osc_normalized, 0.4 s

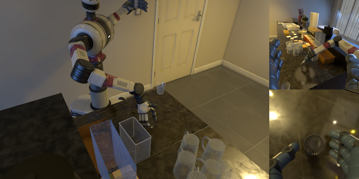R 586 -435 41, 47 -17 -87, -34 -94 0, 61, tips 0 -40 145, 23 38 147, 0 39 147, -23 39 147. L 349 84 585, 30 -95 -7, -95 -30 4, 126, tips 0 76 145, 23 -74 147, 0 -74 147, -23 -74 147. Camera 696 -1258 873, -21 79 -58, 97 25 0

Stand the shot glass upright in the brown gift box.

[0.001, -0.002, -0.019, 0.000, 0.000, 0.000, 0.05, 0.000, -0.044, 0.006, 0.000, 0.014, 0.003, 0.000, 0.009, 0.005, 0.000, 0.014, 0.002, 0.000, 0.000, 0.000, 0.000, 0.000, 0.000, -1.00, 0.000, 0.000, 0.000, 0.000, 0.000, 0.000, 0.000, 0.000, 0.000, 0.000, 0.000, 0.000]
